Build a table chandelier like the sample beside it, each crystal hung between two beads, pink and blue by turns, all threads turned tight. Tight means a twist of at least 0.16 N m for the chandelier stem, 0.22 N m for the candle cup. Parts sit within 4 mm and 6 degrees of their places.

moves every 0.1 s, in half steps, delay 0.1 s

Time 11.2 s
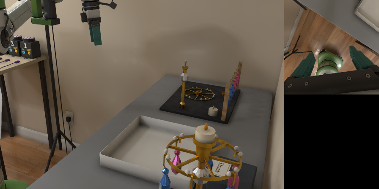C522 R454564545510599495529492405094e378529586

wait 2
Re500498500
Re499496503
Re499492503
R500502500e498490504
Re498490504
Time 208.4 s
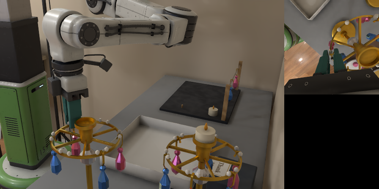C522 R460583406500600500557499418020e526530456

hold
R500494500
R500466500
R502436503500500500504e502458496
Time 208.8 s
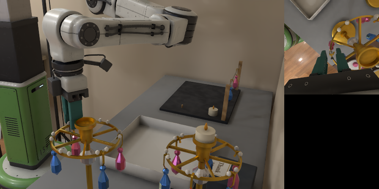C522 R460583406500600500557499418026e526530456

R517428520500498500500
R536440542500496500500
R558468563500494500500
R570492577500494500500e572486576
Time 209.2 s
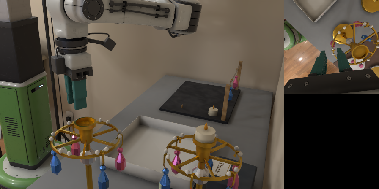C522 R464570410500600499558499419030e530523458

R577506585503494501500e576480590
R578510586502492499500e570486596
R578510586500492500500e562502603
R578510586500492500500e557510610
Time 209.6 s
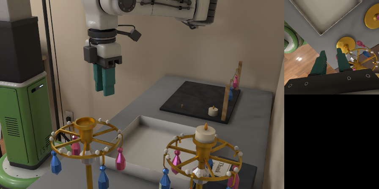C522 R480570427501600499562499422030e545520476

R578506586503492501500e549512615
R578510586503494501500e541514622
R578508586500494500500e532510630
R576510587500492500500e524512636
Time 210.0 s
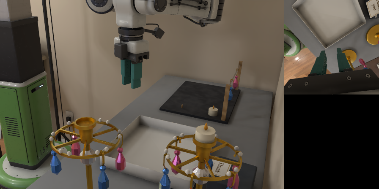C522 R496572445500600500566500425030e556523501

R577506585502492499500e514508635
R577508585502492499500e504510641
R578508586500492500500e489508643
R578508586500492500500e478506645
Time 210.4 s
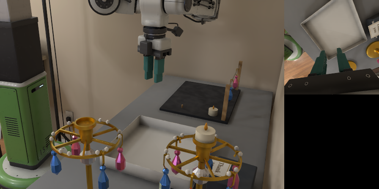C522 R513574464500600500570499429030e559525531

R577510585502494499500
R577508585502494499500
R578508586502492499500
R578508586500492500500
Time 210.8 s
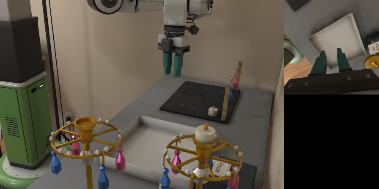C522 R529576482500600500574500433030e553527560

R577508585500492500500e442498603
R577508585500492500500e441512585
R578508586502492499500e443516573
R578508586502492499500
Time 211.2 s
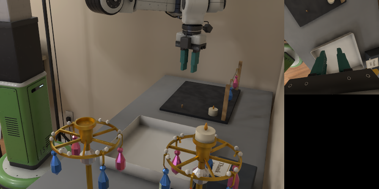C522 R545577500500600499578500437030e540529582

R578508586502492499500
R577508585500494500500
R577510585499494498500
R577508585501492497500e467494531
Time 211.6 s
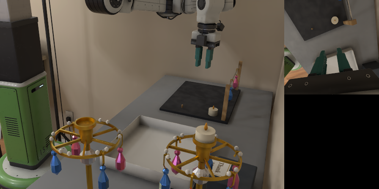C522 R562579518499600500581500441030e530531594

R577508585502492499500e479490519
R577508585500492500500e485492514
R578508586500492500500e491498508
R578508586501492497500e495506503
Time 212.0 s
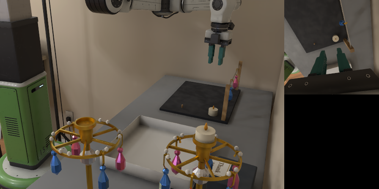C522 R578581537499600500584500446030e524530599

R579508584501494497500e502508496
R577508585502494499500e511500491
R579508584502492499500e518492487
R579510584502492499500e526490480
